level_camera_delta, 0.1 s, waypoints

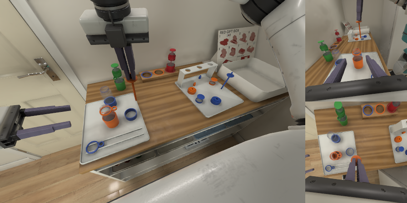R -73 197 291, 0 98 19, 100 -2 7, 7. L -321 321 210, 83 32 45, 48 0 -88, 72. Base. Head -20 49. Camera 1342, 0 75 66, 100 0 0

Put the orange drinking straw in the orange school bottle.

R392494482500465501498 L499500500501500500500 B500500500 E501499
